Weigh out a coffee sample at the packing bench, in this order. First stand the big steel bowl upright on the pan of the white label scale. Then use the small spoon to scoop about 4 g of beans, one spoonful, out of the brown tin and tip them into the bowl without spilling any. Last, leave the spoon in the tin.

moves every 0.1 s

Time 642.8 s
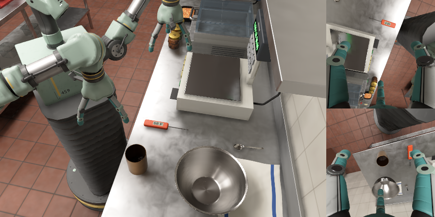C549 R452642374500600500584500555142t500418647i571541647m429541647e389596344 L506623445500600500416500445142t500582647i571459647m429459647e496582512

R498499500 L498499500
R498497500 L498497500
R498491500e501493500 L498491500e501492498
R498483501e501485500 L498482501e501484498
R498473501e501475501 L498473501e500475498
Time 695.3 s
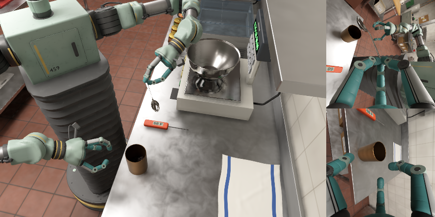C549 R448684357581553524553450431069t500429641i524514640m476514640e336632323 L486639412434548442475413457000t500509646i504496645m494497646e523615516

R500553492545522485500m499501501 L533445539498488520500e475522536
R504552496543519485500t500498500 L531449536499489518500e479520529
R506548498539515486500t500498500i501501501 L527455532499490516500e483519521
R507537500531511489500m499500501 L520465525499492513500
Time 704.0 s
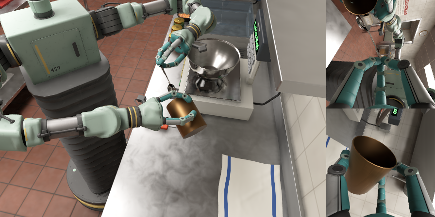C549 R517629364593518532526406479073t500419647i521516648m479515648e394606330 L498621410434526430511411456000t500509646i504496645m494497646e521617520

R497499502
hold
hold
hold
L498498501500501500500
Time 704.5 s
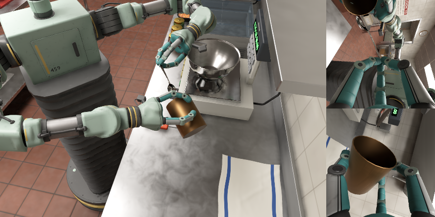C549 R517629364593518532526406479073t500419647i521516648m479515648e394607330 L498621410434526430511411456000t500509646i504496645m494497646e521617520

R498498501500501500500 L498498500499501500500
R498498501499502500500 L499499499499502500500
L500500498499502500500
R497498501499502500500 L502502493499503501500
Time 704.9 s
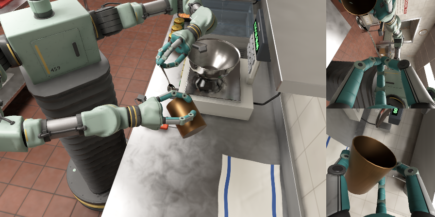C549 R517629364593518531526406479073t500419647i521516648m479515648e394608330 L498621410433526430511410457000t500509646i504496645m494497646e521617519

R497498501499502500500 L504504488
R497498501499502500500 L507507481500502502500
L510510474502501501500
L512513470503501502500
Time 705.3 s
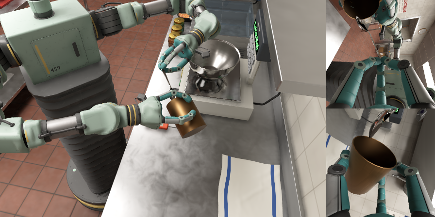C549 R517629364594519529525405479073t500419647i521516648m479515648e393610330 L500623405431524432511411457000t500509646i504496645m494497646e524614514

L514514467503500501500
R498498501 L514515467
R498497501499500499500 L513514469e513488465
R498497502498500499500 L511513472499499499500e511490468
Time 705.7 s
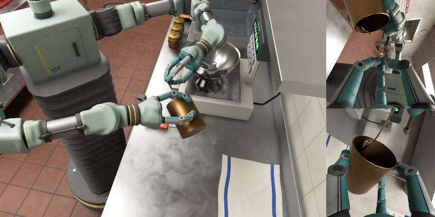C549 R517629364594519528525405479073t500419647i521516648m479515648e393610329 L505628395430525433512412454000t500509646i504496645m494497646e529610503

R497497503 L510512475497500498500
R497497503497500499500 L508512479494500497500
R496496503496500498500 L507513483491500496500
R496496503496500498500 L505514487488499494500
